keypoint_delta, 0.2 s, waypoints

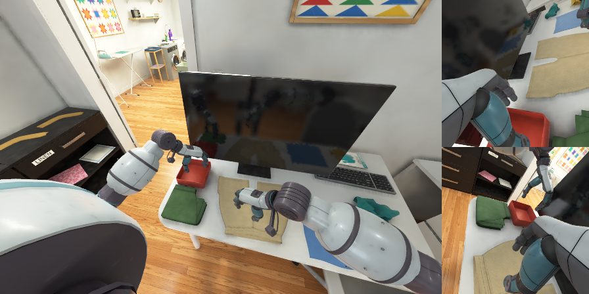R 111 624 274, 0 100 0, -69 0 72, 58, tips 22 21 153, 30 98 155, 6 100 154. L -137 635 525, -1 100 0, -90 -1 -45, 77, tips 22 -8 153, 30 -107 155, 6 -105 154. Base. Head 25 43. Camera 1079, 0 68 73, 100 0 0

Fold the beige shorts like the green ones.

R483521497502500512497499487t500501500i500497500m500497500 L531516504503501513498501487t500496500i500504500m500505500 B500500500
